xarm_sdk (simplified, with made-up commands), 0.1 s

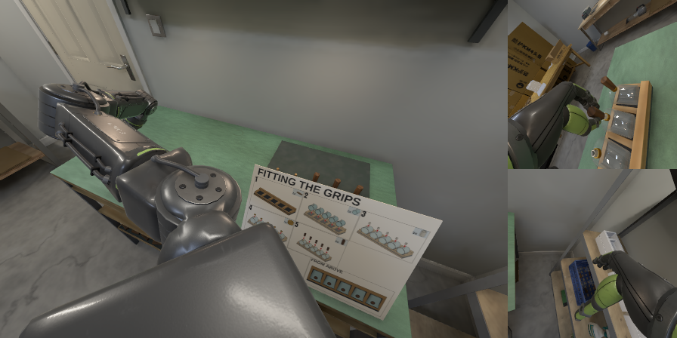R 505 -189 505, 0 0 -100, 100 0 0, 96, tips 15 -12 123, 21 106 124, 4 106 125, -13 107 122, -28 104 102. L -173 761 146, -15 -9 -98, 98 -11 -14, 12, tips 15 -32 124, 25 -61 126, 6 -59 125, -10 -43 56, -22 -42 51. Base. Head 66 46. Camera 52 76 615, 28 63 -72, 91 -41 0
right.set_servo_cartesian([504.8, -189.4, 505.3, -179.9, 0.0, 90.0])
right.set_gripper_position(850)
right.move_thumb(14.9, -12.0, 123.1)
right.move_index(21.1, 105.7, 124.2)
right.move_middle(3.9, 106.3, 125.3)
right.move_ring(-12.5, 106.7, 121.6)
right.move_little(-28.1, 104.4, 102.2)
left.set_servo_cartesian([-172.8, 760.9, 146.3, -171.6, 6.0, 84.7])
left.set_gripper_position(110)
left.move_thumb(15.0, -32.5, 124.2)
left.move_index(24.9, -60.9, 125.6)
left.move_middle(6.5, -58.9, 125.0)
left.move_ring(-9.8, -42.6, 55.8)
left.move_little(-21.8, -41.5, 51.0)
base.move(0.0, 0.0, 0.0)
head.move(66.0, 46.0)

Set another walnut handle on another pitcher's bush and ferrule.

right.set_servo_cartesian([505.0, -189.4, 505.2, -179.9, 0.0, 90.0])
left.set_servo_cartesian([-173.0, 761.9, 143.9, -171.6, 6.0, 84.7])
left.set_gripper_position(0)
left.move_thumb(16.9, -44.4, 120.5)
left.move_index(23.0, -53.0, 123.0)
left.move_middle(6.4, -54.8, 123.1)
left.move_ring(-10.7, -42.5, 55.7)
left.move_little(-21.1, -40.6, 51.8)
base.move(0.1, 0.0, 0.0)
head.move(65.9, 46.0)
